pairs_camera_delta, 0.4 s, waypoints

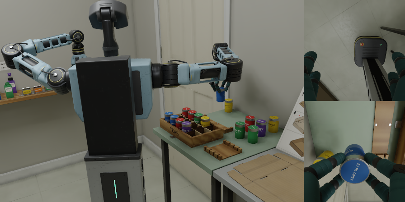R 379 -66 1644, 7 94 32, -89 21 -42, 27, tips 19 -21 130, 19 22 130, -19 23 131, -19 -22 130. L -364 -114 1558, 6 95 31, 100 -5 -6, 112, tips 19 66 131, 19 -66 131, -19 -66 131, -19 66 131. Base. Camera 649, -7 -95 -31

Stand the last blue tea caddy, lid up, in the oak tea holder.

R: position x=-160 y=+11 z=-45 rotation rx=-0.9 ry=-0.6 rz=+0.5 grip=-15 thumb thumb_x=-1 thumb_y=+7 thumb_z=-2 index index_x=+0 index_y=-11 index_z=-4 middle middle_x=+0 middle_y=-12 middle_z=-4 ring ring_x=+0 ring_y=+11 ring_z=-3 | L: position x=+0 y=+0 z=+0 | base forward=+0 left=+0 turn_left=+0.0
